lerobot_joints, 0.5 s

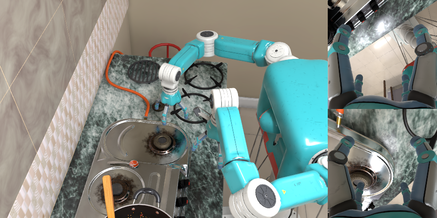R joints 66 51 -54 100 -97 99 87, 467 -226 140, -3 1 -100, -88 48 3, 121, tips 0 -68 123, 68 0 123, 0 67 123, -67 0 123. L joints 102 51 -60 113 -65 101 -2, 347 120 340, 0 -1 -100, 0 -100 1, 126, tips 0 73 123, 73 0 123, 0 -73 123, -73 0 123. Torso joints 458. Base. Camera 549 844 1299, -3 -68 -73, -100 6 -1
{"right_j1.pos": 65.5, "right_j2.pos": 51.2, "right_j3.pos": -53.8, "right_j4.pos": 99.6, "right_j5.pos": -97.1, "right_j6.pos": 99.1, "right_j7.pos": 87.1, "right_grip.pos": 96, "right_thumb_x.pos": 0.0, "right_thumb_y.pos": -67.7, "right_thumb_z.pos": 123.5, "right_index_x.pos": 67.6, "right_index_y.pos": 0.0, "right_index_z.pos": 123.2, "right_middle_x.pos": 0.0, "right_middle_y.pos": 66.9, "right_middle_z.pos": 122.9, "right_ring_x.pos": -67.3, "right_ring_y.pos": 0.0, "right_ring_z.pos": 123.2, "left_j1.pos": 101.7, "left_j2.pos": 50.9, "left_j3.pos": -59.7, "left_j4.pos": 112.8, "left_j5.pos": -65.0, "left_j6.pos": 101.1, "left_j7.pos": -1.5, "left_grip.pos": 100, "left_thumb_x.pos": 0.0, "left_thumb_y.pos": 72.7, "left_thumb_z.pos": 123.1, "left_index_x.pos": 72.8, "left_index_y.pos": 0.0, "left_index_z.pos": 123.1, "left_middle_x.pos": 0.0, "left_middle_y.pos": -72.8, "left_middle_z.pos": 123.1, "left_ring_x.pos": -72.8, "left_ring_y.pos": 0.0, "left_ring_z.pos": 123.1, "t1.pos": 458.0, "forward.pos": 0.0, "left.pos": 0.0, "turn_left.pos": 0.0}

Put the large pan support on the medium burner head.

{"right_j1.pos": 53.9, "right_j2.pos": 69.7, "right_j3.pos": -49.1, "right_j4.pos": 107.9, "right_j5.pos": -92.1, "right_j6.pos": 94.5, "right_j7.pos": 70.3, "right_grip.pos": 96, "right_thumb_x.pos": 0.0, "right_thumb_y.pos": -66.8, "right_thumb_z.pos": 123.2, "right_index_x.pos": 67.7, "right_index_y.pos": 0.0, "right_index_z.pos": 122.9, "right_middle_x.pos": 0.0, "right_middle_y.pos": 67.3, "right_middle_z.pos": 122.8, "right_ring_x.pos": -67.0, "right_ring_y.pos": 0.0, "right_ring_z.pos": 123.1, "left_j1.pos": 101.7, "left_j2.pos": 50.9, "left_j3.pos": -59.7, "left_j4.pos": 112.8, "left_j5.pos": -65.0, "left_j6.pos": 101.1, "left_j7.pos": -1.5, "left_grip.pos": 100, "left_thumb_x.pos": 0.0, "left_thumb_y.pos": 72.7, "left_thumb_z.pos": 123.1, "left_index_x.pos": 72.8, "left_index_y.pos": 0.0, "left_index_z.pos": 123.1, "left_middle_x.pos": 0.0, "left_middle_y.pos": -72.8, "left_middle_z.pos": 123.1, "left_ring_x.pos": -72.8, "left_ring_y.pos": 0.0, "left_ring_z.pos": 123.1, "t1.pos": 458.1, "forward.pos": 0.0, "left.pos": 0.0, "turn_left.pos": 0.0}
